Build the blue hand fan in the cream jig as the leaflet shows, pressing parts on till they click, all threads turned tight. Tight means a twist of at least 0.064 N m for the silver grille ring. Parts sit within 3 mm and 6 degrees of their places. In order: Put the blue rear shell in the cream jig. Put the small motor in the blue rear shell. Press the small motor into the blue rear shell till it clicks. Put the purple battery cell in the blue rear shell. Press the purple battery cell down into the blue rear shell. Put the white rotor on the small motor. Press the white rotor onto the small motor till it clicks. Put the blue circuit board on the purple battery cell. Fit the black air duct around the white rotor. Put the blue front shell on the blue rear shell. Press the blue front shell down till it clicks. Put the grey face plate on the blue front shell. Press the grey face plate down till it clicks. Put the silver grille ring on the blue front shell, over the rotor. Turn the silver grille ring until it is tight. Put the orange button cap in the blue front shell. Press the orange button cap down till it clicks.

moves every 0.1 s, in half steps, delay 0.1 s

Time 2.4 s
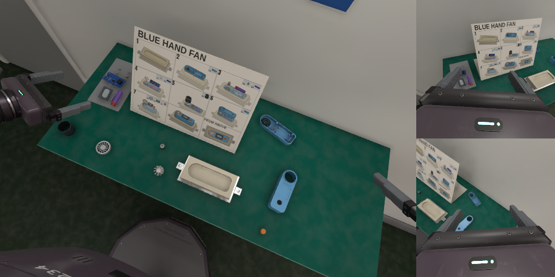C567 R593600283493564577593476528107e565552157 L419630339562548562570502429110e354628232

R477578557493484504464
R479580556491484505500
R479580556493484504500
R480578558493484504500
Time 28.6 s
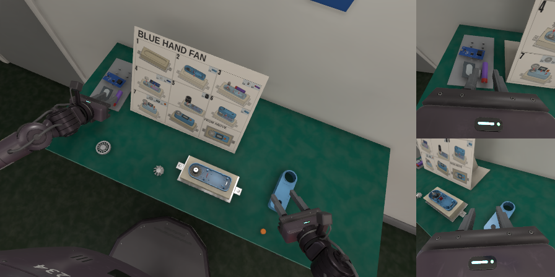C567 R560667279482557580598500522047e580573171 L420682367527559576594500467032e351625258

L513524540491498503500
L509524524
L503524509499500501500
L500520500
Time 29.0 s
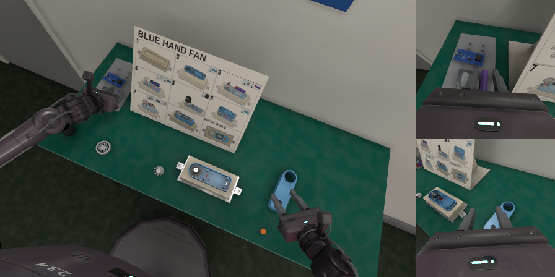C567 R560667280482557580598500522047e580573171 L423688377525564573595500468032e358630265

L499512499
hold
hold
L499498499500500500479
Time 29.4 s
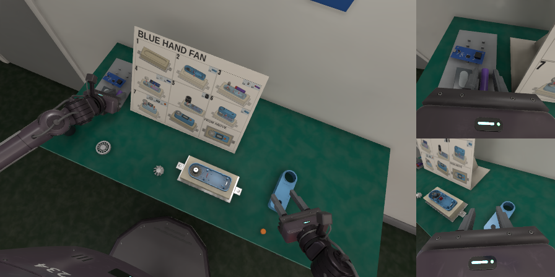C567 R560667280482557580597500522047e580573171 L423691377525564573595500468032e359631266

hold
hold
hold
hold
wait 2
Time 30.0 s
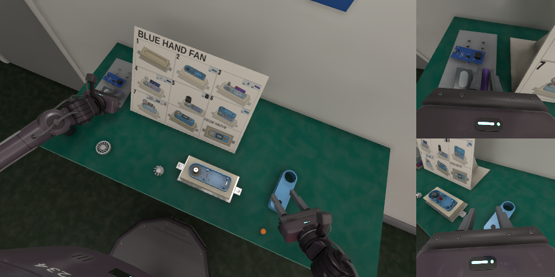C567 R560667280482557580597500522047e580573171 L423691377525564573595500468017e359631266

hold
L499476499500500500493
L499452496e489492497
L500438486500502500500
L505438470499506499500
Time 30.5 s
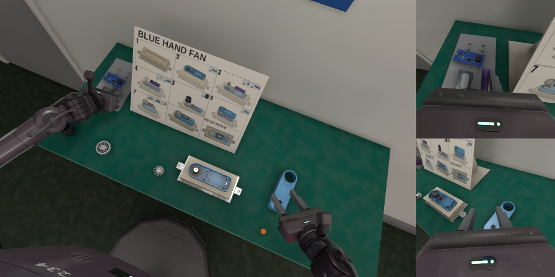C567 R560667280482557580597500522047e580573171 L423686377525564573595500468016e358630266

L511450448500512500500
L517466423500518500500
L522474404501522499500e457458458
L524478394500524500500e460454455
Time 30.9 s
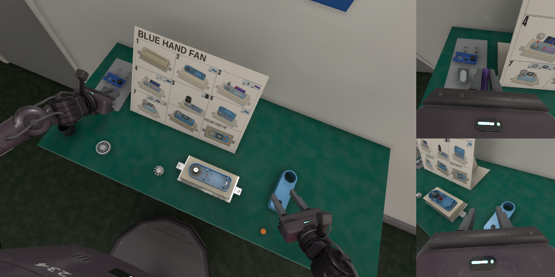C567 R560667280482557580597500522047e580573171 L426676365531564570592500460016e350622261

L529480392500526500500e466452458
L535480392500528500500e470454462
L545482396500532500500
L556484402500534500500
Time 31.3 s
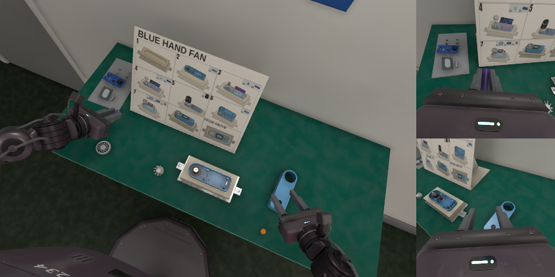C567 R560667280481557580597500522047e580573171 L432671342544564563582500443016e342612251

L566490412500536500500
L575494423500538500500
L581496437501540499500
L585498447499540499500e523538539
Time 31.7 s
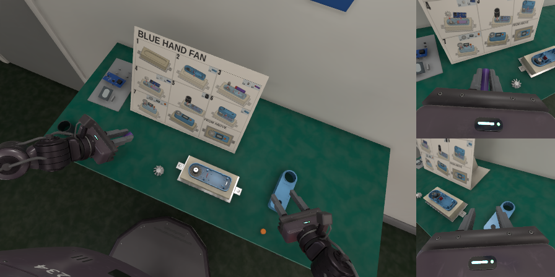C567 R560667280482557580598500522047e580573171 L447669322559564549564500423016e340608252

L587500455499538499500
L587502461500538500500
L589502463500540500500
L590502464500538500500
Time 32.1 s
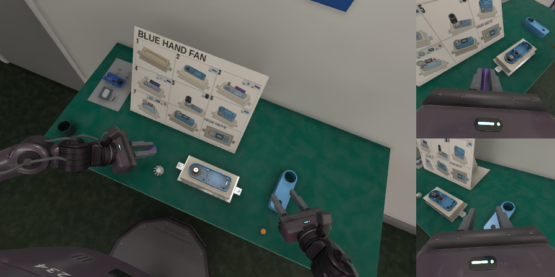C567 R560667280482557580598500522047e580573171 L466669312571564530538500408016e347619261

L590502464500538500500
L589502465500540500500e586560550
L587502464500540500500
L587502464500538500500
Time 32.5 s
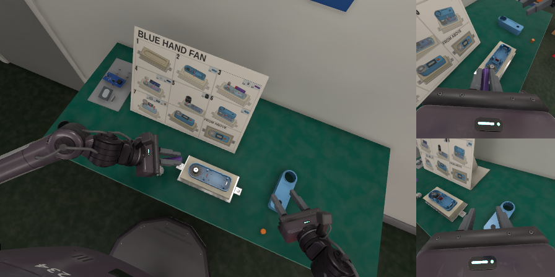C567 R560667280482557580598500522047e580573171 L487670305577564508509501400016e363633271

L587502464500538500500
L584502464500538500500
L577500465500534500500
L567502469500530500500e590504533
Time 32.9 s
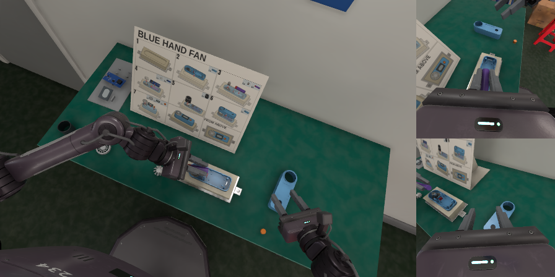C567 R560667280482557580598500522047e580573171 L506671297575564485480501402016e385639283

L550514477500524500500
L533524485500516500500
L516530493500508500500
L503528497
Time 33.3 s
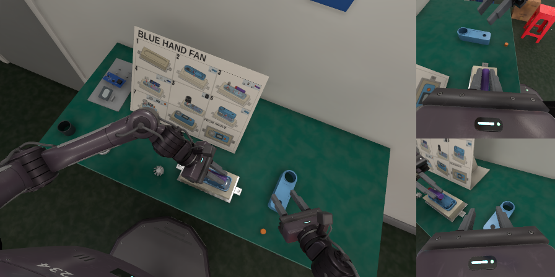C567 R560667280482557580598500522047e580573171 L519674291571564471462500408016e400639288

L497520500
L497512500
hold
hold
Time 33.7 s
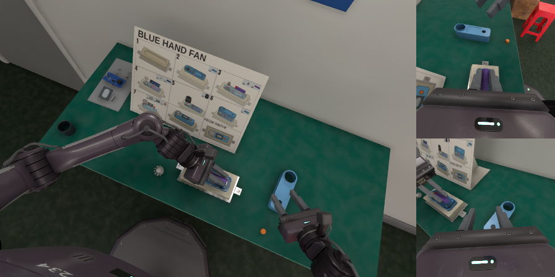C567 R560667280482557580597500522047e580573171 L519679291571564470461500408016e400640288

hold
hold
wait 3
L494498500
hold
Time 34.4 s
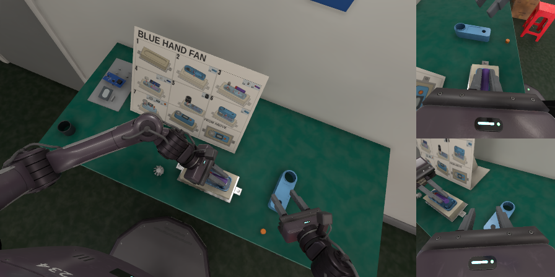C567 R560667280482557580597500522047e580573171 L520679291571564470461500408016e400640287

hold
hold
L497508500
L497518500499500499500
L497518500
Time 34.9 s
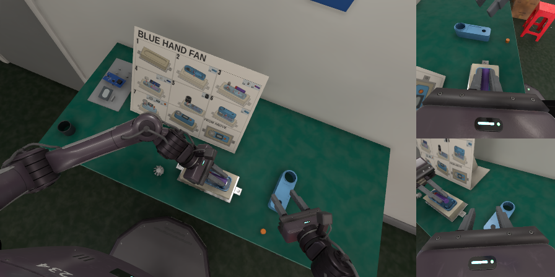C567 R560667280482557580597500522047e580573171 L519680292571564470461500408016e400640287

L496514498
hold
hold
hold
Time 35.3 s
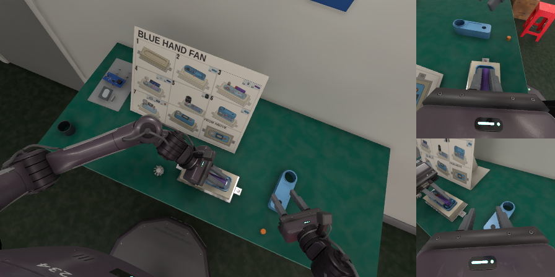C567 R560667280482557580597500522047e580573171 L519683292571564470461500408016e400640287

L499506499
L499510499501500499510
L497506500501500499503
L497500500
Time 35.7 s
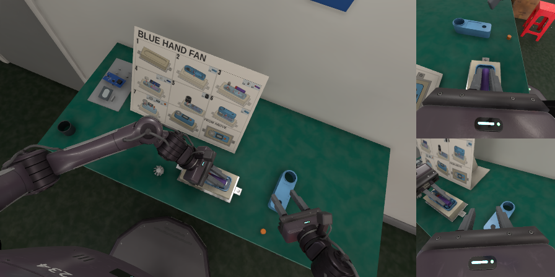C567 R560667280482557580598500522047e580573171 L519684292571564470461501408017e400641286

L497484500
L494472500
L483476505
L471488511
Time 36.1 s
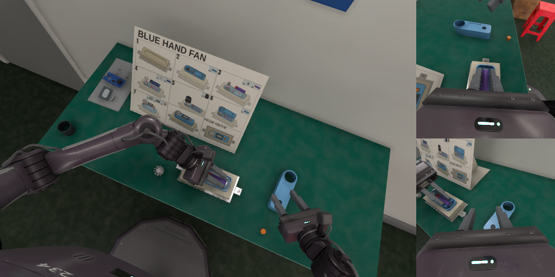C567 R560667280481557580597500522047e580573171 L519682292571564470461501408020e399640287

L477496508e490500498
hold
hold
L500498500500500500487
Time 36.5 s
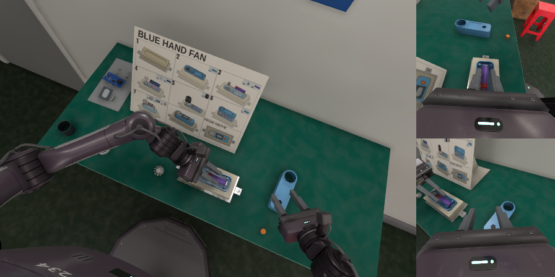C567 R560667280482557580597500522047e580573171 L515680293571564470461501408020e396640287

L499498499
hold
hold
hold
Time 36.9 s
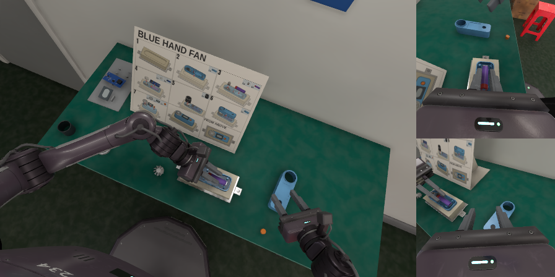C567 R560667280482557580598500522047e580573171 L515680293571564470461500408010e396640287

hold
L497500500
L497506500
L497512500
L496516498
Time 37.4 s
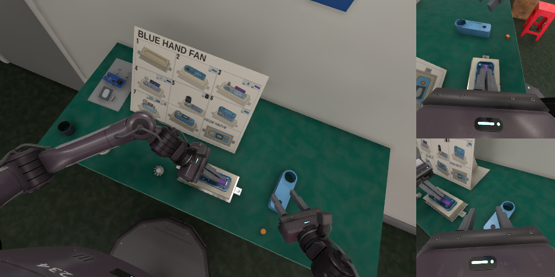C567 R560667280482557580597500522047e580573171 L515681293571564470461501408003e396640287

L492524500
L487532501
L483540502
L480548502
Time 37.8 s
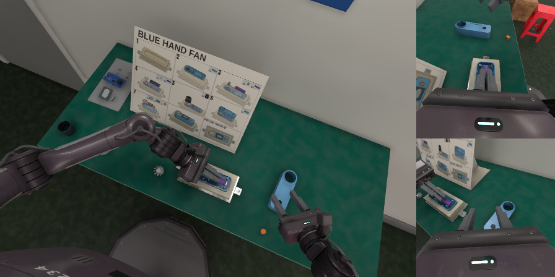C567 R560667279482557580597500522047e580573171 L515681293573561470461502408004e396640286

L480552502
L480554502
hold
hold
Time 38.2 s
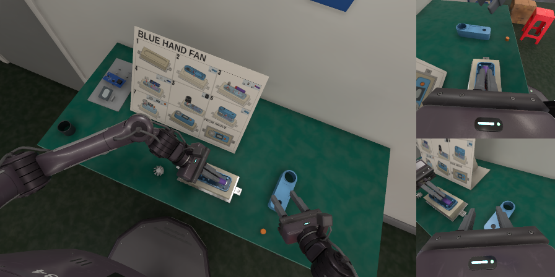C567 R560667279482557580598500522047e580574171 L515681293575559469460503408004e395640286

hold
L484534501
L489516500
L492500500
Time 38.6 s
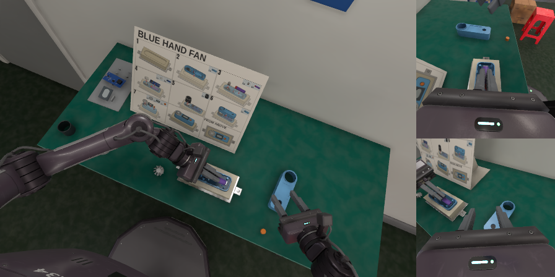C567 R560668279482557580598500522047e580574171 L515681293574560469461502408004e395640286

L493490498
L496488496
hold
L499496496
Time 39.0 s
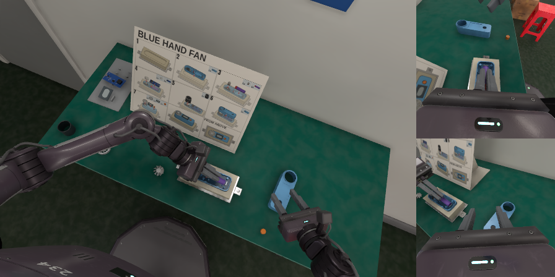C567 R560667280482557580597500522047e580573171 L515680294571563470461500408003e396640287

hold
hold
hold
L497504500
L497510500499500501500
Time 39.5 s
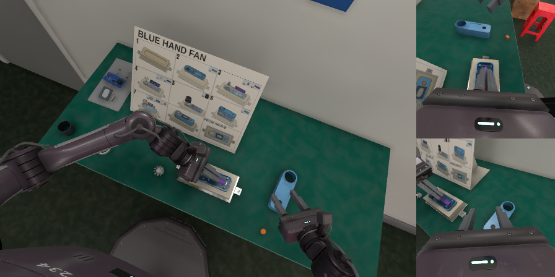C567 R560667280482557580597500522047e580573171 L515680293571564470461500408003e396639288

L499510499
L499506499
L499506499
L499506499
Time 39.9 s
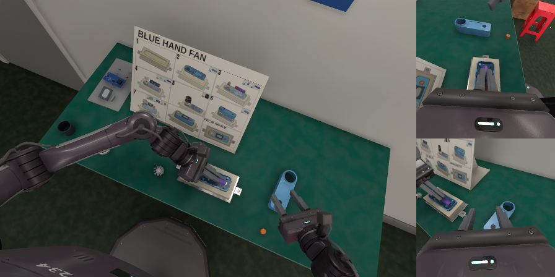C567 R560667280482557580597500522047e580573171 L515681293571564470461500408003e397639288

L500506497
L500506497
L500506497
L499508499e506506492
